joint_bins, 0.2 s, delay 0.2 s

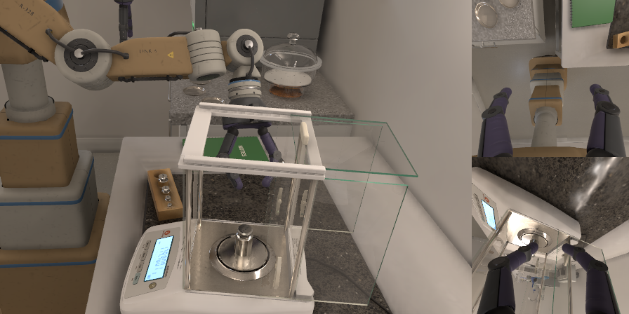R joints 53 25 -21 55 -15 -97 -6, 539 -524 144, 7 -56 -82, 96 26 -9, 39, tips 0 -28 145, 0 27 146. L joints 113 -16 -90 88 -84 22 -74, 282 -37 250, 0 0 -100, 0 -100 0, 126, tips 0 75 146, 0 -74 147. Torso joints 596. Camera 405 -1136 568, 14 85 -52, 99 -12 7

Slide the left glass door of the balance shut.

130 125 126 121 141 137 143 79 128 128 128 128 128 128 128 128 128 128 128 128 128 255 128 128 128 128 128 128 128
